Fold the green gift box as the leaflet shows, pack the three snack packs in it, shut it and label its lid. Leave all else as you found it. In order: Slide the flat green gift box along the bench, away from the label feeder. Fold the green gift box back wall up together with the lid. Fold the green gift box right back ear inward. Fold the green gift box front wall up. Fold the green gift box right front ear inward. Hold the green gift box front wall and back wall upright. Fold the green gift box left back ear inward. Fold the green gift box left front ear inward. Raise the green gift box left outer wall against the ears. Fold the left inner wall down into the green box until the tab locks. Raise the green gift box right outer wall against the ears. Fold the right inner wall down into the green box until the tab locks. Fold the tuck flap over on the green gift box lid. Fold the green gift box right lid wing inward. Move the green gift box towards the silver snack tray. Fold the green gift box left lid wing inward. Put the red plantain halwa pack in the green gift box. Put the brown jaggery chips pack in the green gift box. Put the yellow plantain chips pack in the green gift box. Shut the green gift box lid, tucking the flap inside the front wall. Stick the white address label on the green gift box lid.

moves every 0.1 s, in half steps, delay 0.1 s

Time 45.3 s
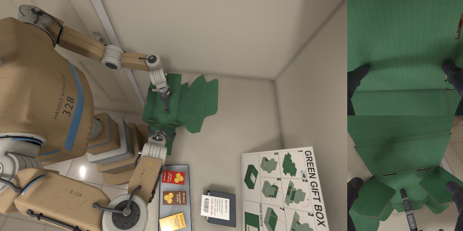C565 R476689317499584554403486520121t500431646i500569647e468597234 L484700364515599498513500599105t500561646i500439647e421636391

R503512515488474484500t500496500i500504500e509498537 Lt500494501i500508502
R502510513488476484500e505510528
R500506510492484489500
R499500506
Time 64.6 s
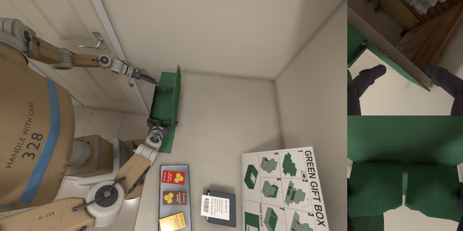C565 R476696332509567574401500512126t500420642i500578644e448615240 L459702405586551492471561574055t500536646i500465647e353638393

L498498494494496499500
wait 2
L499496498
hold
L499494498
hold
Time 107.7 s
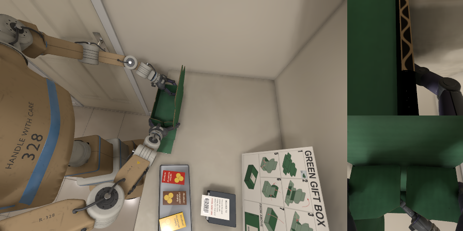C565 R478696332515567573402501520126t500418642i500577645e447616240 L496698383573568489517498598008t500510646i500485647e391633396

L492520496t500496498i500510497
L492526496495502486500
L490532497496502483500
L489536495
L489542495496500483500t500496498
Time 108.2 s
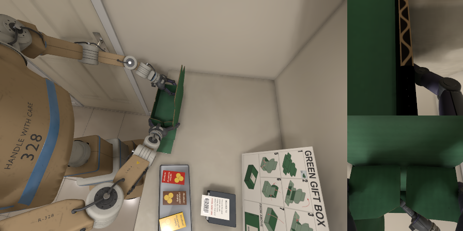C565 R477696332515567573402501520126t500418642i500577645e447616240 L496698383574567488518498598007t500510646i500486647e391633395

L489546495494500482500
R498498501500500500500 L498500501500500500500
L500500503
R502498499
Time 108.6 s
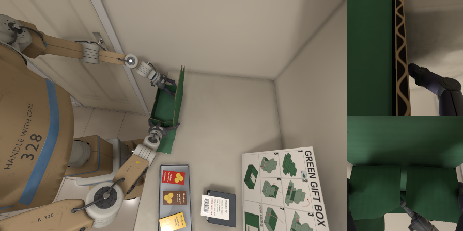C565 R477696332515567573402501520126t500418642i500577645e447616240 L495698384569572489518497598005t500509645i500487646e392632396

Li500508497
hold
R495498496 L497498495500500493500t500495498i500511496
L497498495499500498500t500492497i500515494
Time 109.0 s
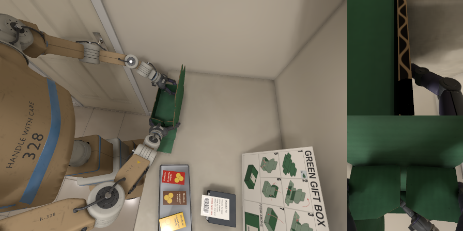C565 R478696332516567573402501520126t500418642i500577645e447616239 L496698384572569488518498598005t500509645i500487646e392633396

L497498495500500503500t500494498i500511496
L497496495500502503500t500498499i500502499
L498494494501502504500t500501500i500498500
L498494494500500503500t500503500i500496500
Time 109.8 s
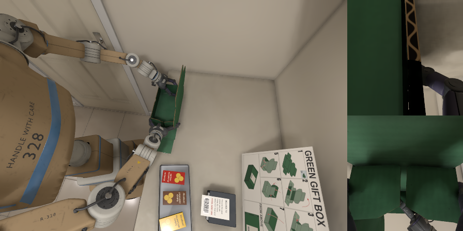C565 R478696332515567573402500520126t500418642i500577644e447616239 L496698383568572487519500598025t500520646i500478647e393632396

Lt500502500i500498500
hold
Li500502500
Li500503500
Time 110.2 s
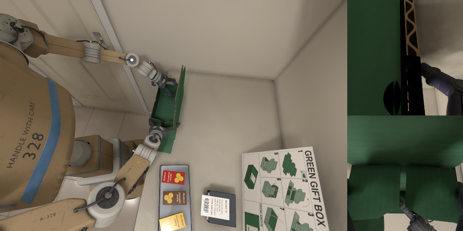C565 R478696332515567573402500520126t500417642i500576645e447616239 L496698383569572487519500598036t500526646i500472647e393632396

hold
hold
Li500502499
Lt500499500i500502499
L499496498503502500500t500498500i500505499
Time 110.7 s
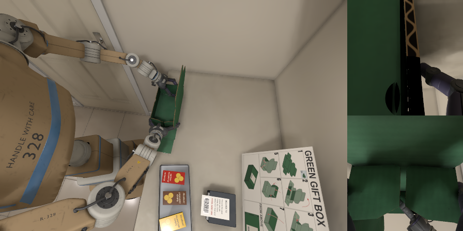C565 R478696332515567573402500520126t500418642i500576645e447616239 L496698383569572487519500598035t500525646i500474647e393632396

L500496500506504501500t500495499i500509498
L498496501508506501500t500493498i500512497
L497496500510506503500t500493498i500512497
L499494498510504503500t500497499i500507498
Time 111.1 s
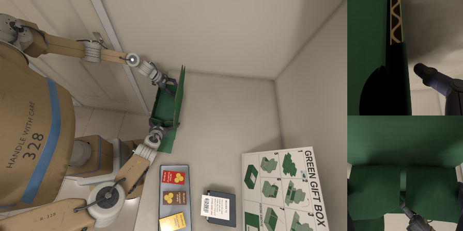C565 R478696332515567573402500520126t500418642i500576645e447616239 L496698383567573488522496597022t500519645i500481645e394632396

L500494500510504500500t500499499i500506498
L500496500507504500500t500499500
Lt500495499i500509497
Li500508498
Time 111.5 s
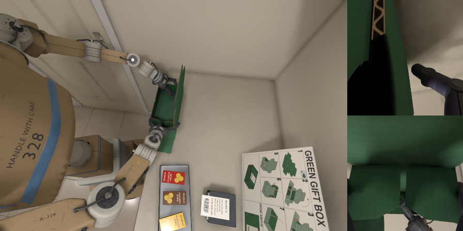C565 R478696332515567573402500520126t500418642i500576645e447616240 L496698384566574490525490596015t500516644i500484644e395631397

Lt500496500i500508498
Lt500499500i500504499
Lt500499500i500505498
Li500506498
Lt500497500i500507498
L498498497507504495500
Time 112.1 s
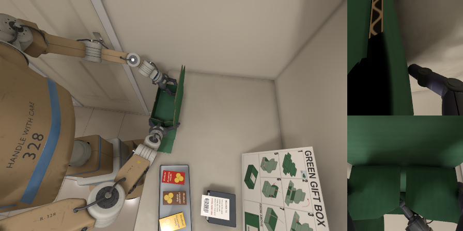C565 R478696332515567573402500520126t500418642i500576645e447616240 L496698383566574490525491596007t500512643i500488644e395631397

L498502497514512488500i500508498
L498508497512512486500t500497499i500509497
L497510500505506487500t500496498
L496516498501502487500
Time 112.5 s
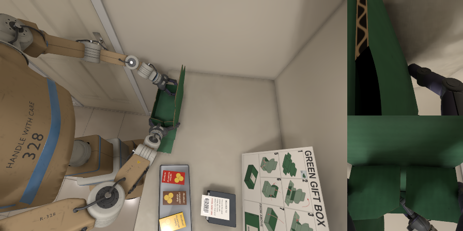C565 R478696332515567573402501520126t500418642i500576645e447616240 L496699383571570491530482594006t500511644i500489644e393631397

L494524499498500487500t500496499
L493530497498500487500i500509497
L492534499497500485500
L490536497
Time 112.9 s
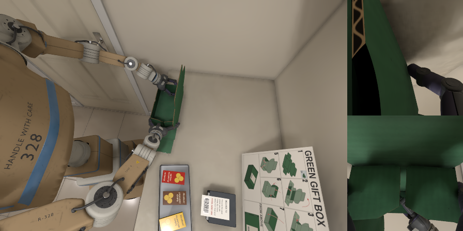C565 R477696332516567573402501520126t500418642i500576645e447616240 L497698383573568492529480594005t500510644i500488645e393632396

hold
L492536496
hold
hold
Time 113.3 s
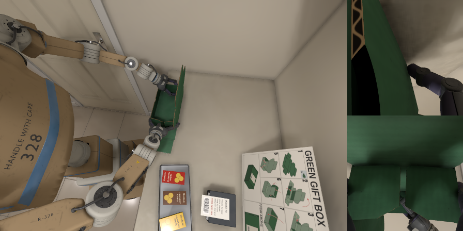C565 R477696332515567573402500520126t500418642i500576645e447616241 L497699383572569492529480594005t500510644i500488645e393632396

Lt500494497i500514494
Lt500484492i500528485
Lt500474484i500541472
Lt500474484i500541471
Lt500474483i500541470
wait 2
Rt500516506i500478507 L492516496496500491500t500479487i500536477
Rt500514506i500480507 L493502497497500500500t500484491i500529484
Rt500513505i500481506 L496494498496500498500t500488494i500523489
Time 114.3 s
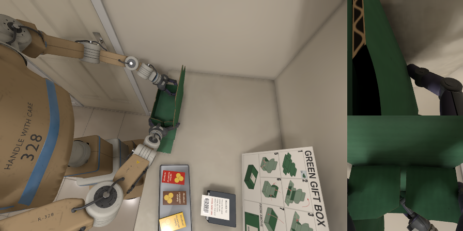C565 R477696332515567573402500520126t500418642i500576645e447616240 L497699383571570492529481594003t500509643i500489644e394631396

Rt500512505i500481507 L494490499496498498500t500490495i500520491
Rt500511505 L496490498496498501500t500492497i500517493
L498492497496498501500t500494497i500512495
R499498496t500510504i500481506 L498492497495496503500t500498499i500504498
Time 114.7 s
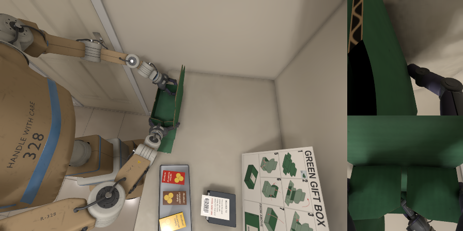C565 R478696333515567573402500520126t500419642i500578644e447616240 L496698384568573491529484594004t500510644i500489645e394631397

Ri500482506 L496494498495496503500t500500499i500499500
L498494497497498502500t500501500i500498500
hold
hold
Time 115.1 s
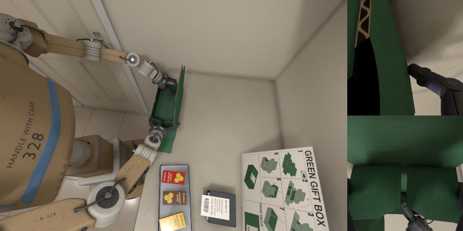C565 R478696332515567573402500519126t500419642i500578644e447616240 L496698384567574490527488595007t500511644i500487646e395630397

hold
R500496497t500509504 Lt500500499i500502499
Rt500507503i500487505
Rt500502501i500496502
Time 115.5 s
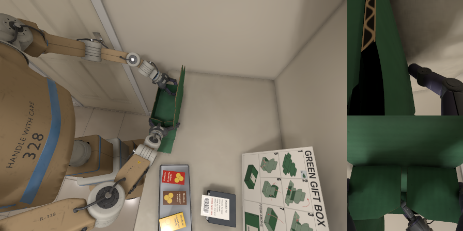C565 R478696332515567573402500520126t500419642i500578644e447616240 L496698383566574490527488595010t500512644i500485646e395630397

Rt500499499i500501499 Li500503499
R498498497t500498498i500502498
Rt500498499 Lt500499500i500503498
R499496498
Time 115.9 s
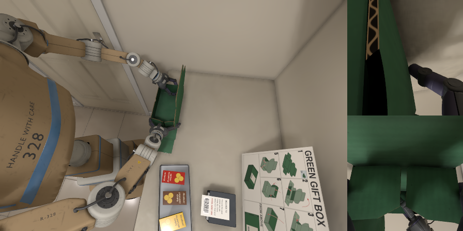C565 R478696332515567573402501520126t500416640i500580643e447616240 L496698383566574490527488595010t500512644i500486646e395630397

Li500503498
Li500503499
R498496497t500501500i500499501 Lt500498500
hold
Rt500505502i500501500
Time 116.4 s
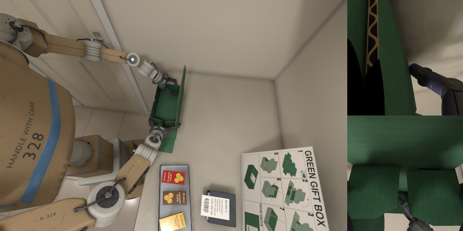C565 R478696332515567573402501520126t500415640i500582641e447616240 L496698383566574490527488595009t500512644i500486645e395630397

Rt500507504i500495502 Lt500498499
Rt500510505i500489505
Rt500509505i500485506 Li500503500
Ri500488505 Lt500497499
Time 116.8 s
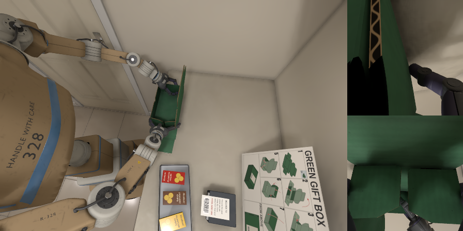C565 R479696332516567573402501520126t500419642i500580643e447616239 L496698383566574490527488595009t500512644i500487645e395630397

Rt500508503i500492503
Rt500505502i500497501 Lt500507500i500494500
Rt500503501i500499500 Lt500511501i500490501
Rt500502501i500501500 Lt500512501i500489501
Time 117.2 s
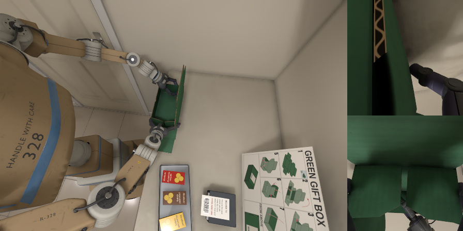C565 R479696332516567573402501520126t500419642i500579643e447616239 L496698383566574490527488595016t500516644i500484645e395630397

Rt500502501 Lt500506501i500491501
Rt500501501 L497498500
Ri500499500 Li500497500
Ri500499500
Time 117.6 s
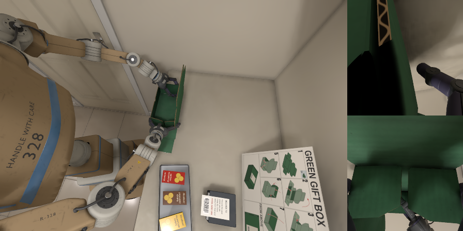C565 R478696332516567573402501520126t500418642i500582642e447616240 L496698383566574490527488595035t500525646i500473647e395630397

hold
Li500502500
Ri500499500
Rt500501500 Li500503500
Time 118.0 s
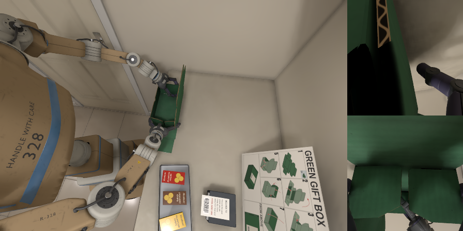C565 R478696332516567573402501520126t500418642i500582641e447616240 L496698383566574490527488595036t500525646i500472647e395630397

L499500498i500504500
Rt500503501i500493503 L499508498i500504500
Rt500506503i500487506 L499510498i500504500
Rt500508503i500485506
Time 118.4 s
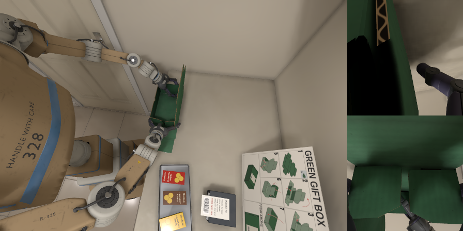C565 R478696332515567573402501520126t500418642i500581641e447616240 L496699383567574490527488595033t500525646i500475646e395631397

R500498497
R503498498t500506503i500492503
Rt500504502i500495502 Li500502500
Rt500503502i500496502 L497502500
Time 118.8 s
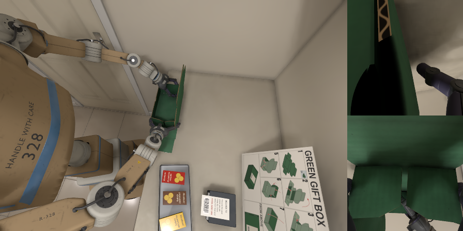C565 R479696332515567573402501520126t500420642i500578643e447616240 L496699383566574490528489595032t500525646i500476646e395631396

R500498497t500502501i500498502
Rt500501500i500498501
Ri500498501
Ri500499500
Rt500500501
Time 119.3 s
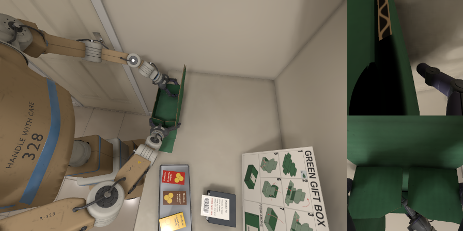C565 R479696332515567573402501520126t500419642i500581642e447616240 L496699383566574490528489595032t500525646i500476646e395631396

Ri500499500
Rt500501500
R496496498i500500501
R494496499
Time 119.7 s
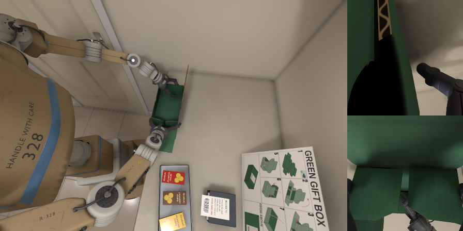C565 R479696332515567573402501520126t500418642i500582641e447616240 L496699383566574489528489595032t500525646i500476646e395631396

Rt500503502i500494503
Li500502501
Ri500495502
Rt500503501i500497501
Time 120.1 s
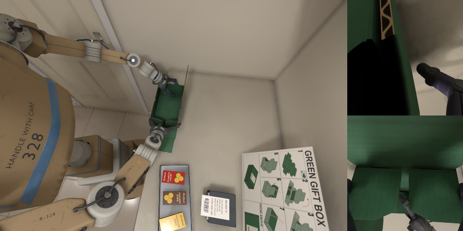C565 R479696332515567573402501520126t500417642i500582642e447616240 L496699383566574489528489595032t500525646i500476647e395631397

Rt500502501i500498501 Li500501500
R498496497i500499501 Lt500497500i500502500
Ri500498501 L497500502i500506499
Ri500498501 L497498502501496502500t500495499i500511497
L495496503t500494498i500513496
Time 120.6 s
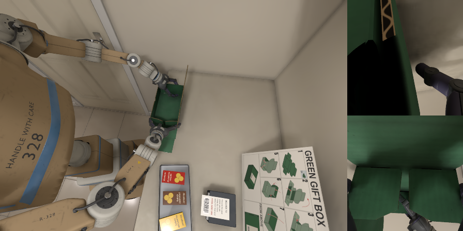C565 R479696332515567573402501520126t500418642i500583642e447616240 L496699383566574489528489595029t500522646i500477647e395631397

Rt500502501i500499500 L497492502500496500500t500497499i500507498
L496488501i500502499
L494488499499498498500
Lt500495499i500504500
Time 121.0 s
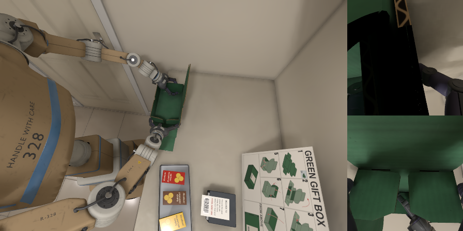C565 R479696332515567573402501520126t500419643i500582642e447616239 L496699384566575491525489596018t500520645i500485644e395631397

hold
Lt500495499i500505499
Lt500494498i500506498
L498496497502500499500t500493498
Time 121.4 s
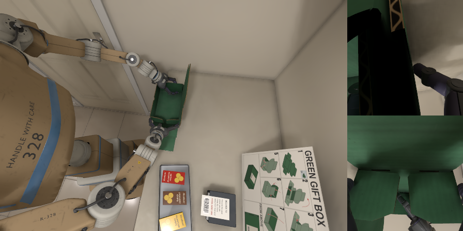C565 R479696332515567573402501520126t500419643i500582642e447616239 L495698385566574491525489596015t500519645i500487645e394631397

L498502497506504491500
Rt500502501i500499501 L498508497510510483500i500505499
R497496500i500498501 L497514495509510481500t500493498i500505499
L495520496503504483500i500505499
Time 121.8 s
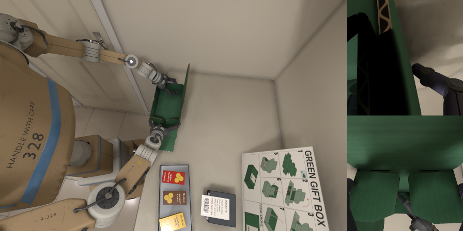C565 R479696332515567573402501520126t500419643i500582641e447616239 L496699385569572492526486596011t500516645i500489644e392632397

L494528495498502484500t500493498i500507497
Rt500501500i500499501 L494534495497502485500
L495538493t500493498i500506498
hold
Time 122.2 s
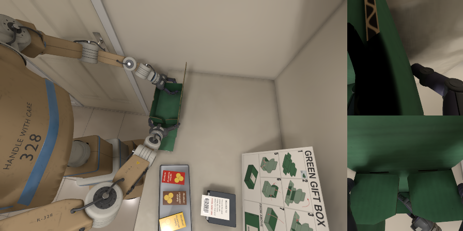C565 R478696332516567573402501520126t500420643i500582642e447616240 L495698385574567493527480594006t500515645i500493644e391632397

hold
hold
hold
R502498499500496500500
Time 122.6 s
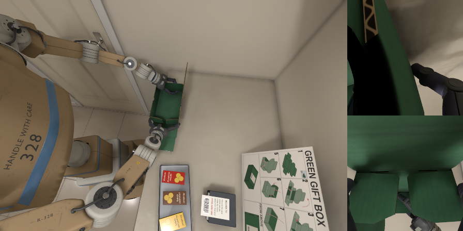C565 R478696332515567573402501520126t500420643i500582642e447616240 L495699385572569494528479594006t500515645i500493644e392632397

R504498499500492500500i500499500
R506498501500490500500t500498499i500502499
R503498508500492500500t500495497i500505497
R504498519t500495496i500505496
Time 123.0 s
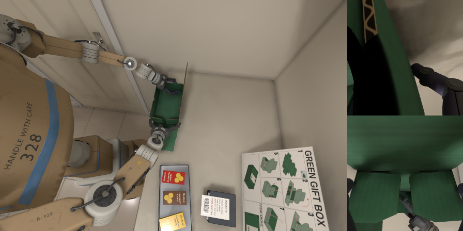C565 R479696331512567574401501515126t500419642i500583641e447615241 L496699385572569494528479594006t500516645i500493644e392632397

R503498528i500504497
R501498519t500497498
hold
hold
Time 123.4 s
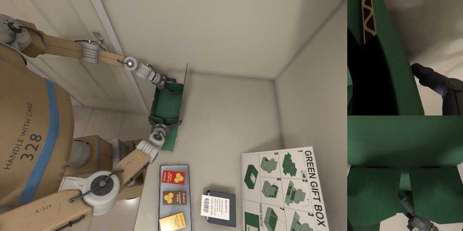C565 R479696335511567574401501514126t500413638i500588638e444616247 L496699385572569494528479594006t500515645i500493644e392632397

Rt500502502i500496503
Rt500503502i500492504
Rt500508504i500485507
Rt500512505i500480508
R500500503
Rt500511505i500481507
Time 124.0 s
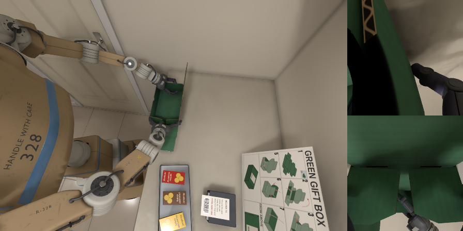C565 R479696335511567574401501514126t500415639i500584640e444616247 L496699385572569494528479594006t500516645i500493644e392632397

hold
R498500504
Ri500483507
hold
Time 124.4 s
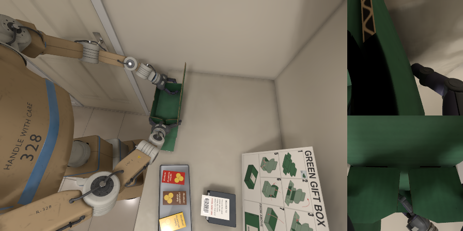C565 R479696335511567574401501514126t500416640i500582640e444616247 L496699385572569494528479594006t500516645i500493644e392632397

R500500503
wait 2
L494532495t500485493i500516491
L495532496t500474487i500530480
Lt500469482i500536473
L494530499491500484500
L496518501493496493500t500469481i500536472
L497504502494494499500
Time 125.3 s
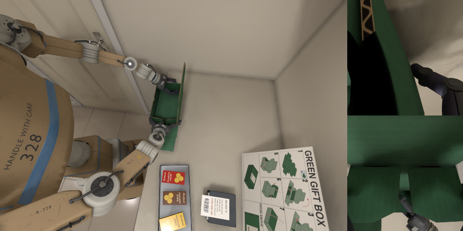C565 R479696335511567574401501514126t500417640i500582640e444616247 L496699385572569494528479594003t500514645i500494643e392632397

Rt500509504 L498498501493496497500
R496496501499500498500 L496494501492498496500t500471484i500534476
Rt500509504i500486506 L493494497493500497500t500477488i500528482
Rt500509504i500485506 L494494495496500501500t500484493i500519490
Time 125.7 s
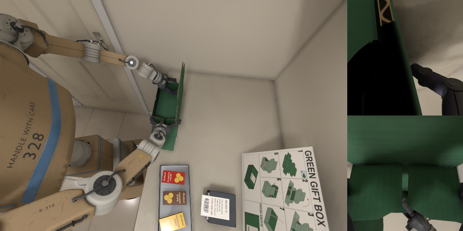C565 R480696336510567574401500514126t500420642i500579642e445615246 L496699386569572495525483595003t500514644i500494643e393632397

Rt500510504i500484506 L497492495496500501500t500494498i500507497
Ri500483507 L497490495494498502500t500501500i500499500
L498490497494498502500t500502500i500497500
L496490498495498503500t500499499i500500499
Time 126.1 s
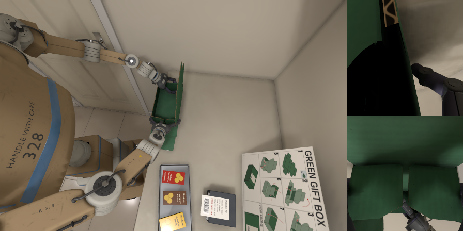C565 R479696336511567573401500514126t500421642i500580642e445615246 L495699386568573494523487596006t500516645i500493644e393631397

Rt500508504i500485506 L497492500495496503500t500500499i500499500
Rt500506503i500489504 L497492500494496502500t500504499i500492500
Rt500503502i500493503 Lt500511500i500484502
Rt500502501i500496502 L497494500498498501500t500511501
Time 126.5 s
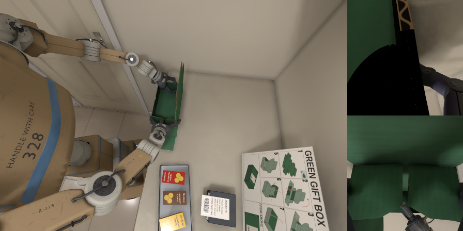C565 R479696336510567573401500514126t500420642i500580643e445615246 L495698386567574492521491597012t500519645i500490644e393631398

Rt500501500i500497501 Lt500503501i500491502
Rt500501500i500499501 Li500496501
L498498497i500498501
Rt500503502i500495503
